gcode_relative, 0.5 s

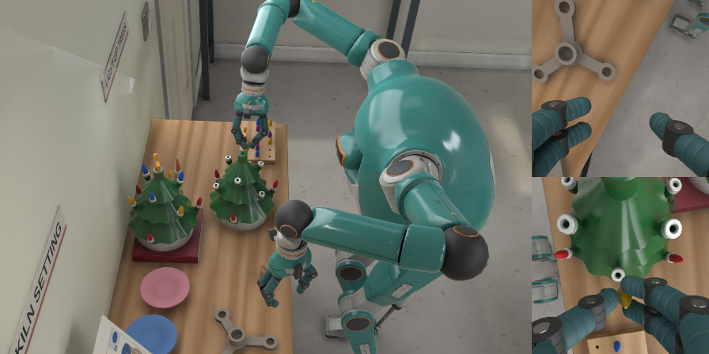R 426 -44 183, 4 25 -97, 99 -10 2, 1, tips 0 -9 146, 12 9 146, -12 9 147. L 328 452 200, 0 0 -100, -91 -42 0, 48, tips 0 33 146, 12 -32 147, -12 -32 147. Base. Camera 402 1207 1282, -2 -71 -70, -100 -2 4

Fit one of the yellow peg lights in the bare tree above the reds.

T1 G91 G1 X-4.7 Y5.5 Z-19.6 A0.0 B0.0 C0.0 S0.0
